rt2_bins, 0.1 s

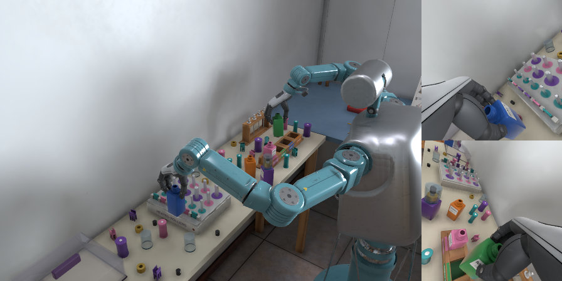R 532 -103 982, -9 1 -100, 78 62 -7, 39, tips 16 19 124, 21 72 126, 4 72 126. L 532 581 1016, 1 0 -100, -100 2 -1, 39, tips 15 -19 124, 21 -72 126, 4 -73 125. Base. Camera -172 1290 1784, 53 -68 -50, -80 -60 -2

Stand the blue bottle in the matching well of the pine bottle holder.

0 127 128 121 130 129 104 192 128 128 128 128 128 128 128 128 128 130 120 137 128 128 128 192 128 128 128 128 128 128 128 128 128 128 128 128
